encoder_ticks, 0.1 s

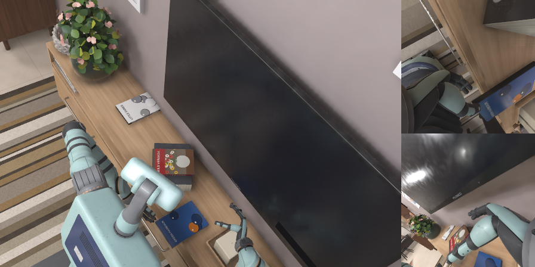R joints 39 40 2 126 -107 66 -135, 504 -92 861, -29 95 -9, 95 28 -13, 81, tips 13 -10 103, 18 89 104, 3 90 105. L joints 31 80 -68 129 -11 -6 -131, 355 146 571, 34 -94 0, 0 1 100, 33, tips 12 -16 104, 18 -62 105, 4 -62 106. Torso joints 53. Camera -53 -442 2176, 42 42 -80, 81 -58 12
2489,2509,2068,3477,832,2798,514,81,13,-10,103,18,89,104,3,90,105,2406,2953,1271,3514,1927,1981,553,33,12,-16,104,18,-62,105,4,-62,106,53

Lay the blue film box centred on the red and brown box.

2489,2508,2068,3477,832,2798,514,81,13,-10,103,18,89,104,3,90,105,2406,2936,1273,3520,1937,1948,566,33,12,-16,104,17,-62,105,4,-62,106,53
